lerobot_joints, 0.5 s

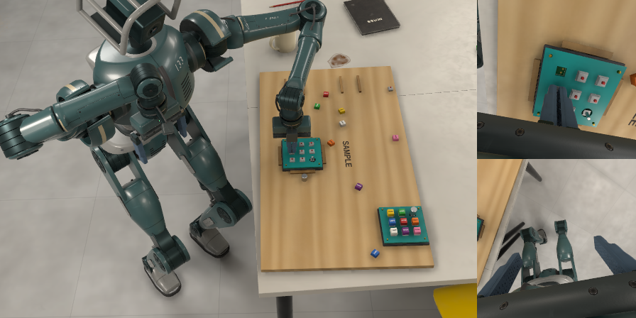R joints 142 41 -101 112 -46 98 -110, 322 -144 374, 0 0 -100, 0 -100 0, 110. L joints 87 68 -104 127 -100 78 18, 345 264 50, 0 0 -100, 67 74 0, 3. Torso joints 311. Base. Camera 1239 -591 1450, -53 38 -76, 66 75 -8
{"right_j1.pos": 141.6, "right_j2.pos": 40.8, "right_j3.pos": -101.3, "right_j4.pos": 111.6, "right_j5.pos": -45.7, "right_j6.pos": 97.7, "right_j7.pos": -110.1, "right_grip.pos": 100, "left_j1.pos": 87.3, "left_j2.pos": 67.9, "left_j3.pos": -103.5, "left_j4.pos": 127.1, "left_j5.pos": -100.4, "left_j6.pos": 78.0, "left_j7.pos": 18.1, "left_grip.pos": 2, "t1.pos": 310.5, "forward.pos": 0.0, "left.pos": 0.0, "turn_left.pos": 0.0}

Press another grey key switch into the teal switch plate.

{"right_j1.pos": 141.3, "right_j2.pos": 40.4, "right_j3.pos": -101.4, "right_j4.pos": 110.9, "right_j5.pos": -45.8, "right_j6.pos": 97.8, "right_j7.pos": -110.3, "right_grip.pos": 100, "left_j1.pos": 84.9, "left_j2.pos": 67.1, "left_j3.pos": -104.5, "left_j4.pos": 125.5, "left_j5.pos": -102.7, "left_j6.pos": 75.7, "left_j7.pos": 18.0, "left_grip.pos": 0, "t1.pos": 309.5, "forward.pos": 0.0, "left.pos": -0.1, "turn_left.pos": 0.0}
